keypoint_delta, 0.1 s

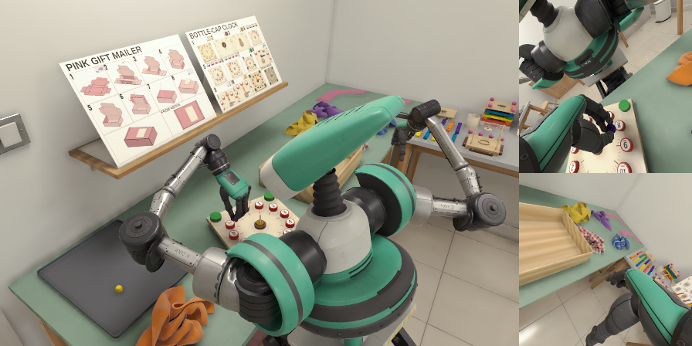R 501 618 1099, -2 100 0, 11 1 99, 96, tips 15 -12 123, 21 106 124, 4 106 125, -13 107 122, -28 104 102. L -72 682 813, 1 100 -1, -80 1 60, 6, tips 15 -35 124, 24 -61 126, 6 -53 123, -10 -42 56, -22 -42 51. Base. Camera 824, 0 55 84, 100 -1 0

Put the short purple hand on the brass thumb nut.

R500500500501499500500499500t500500500 L541504540508501501490501501t503488496i498511497m500501500r500500500l500500500
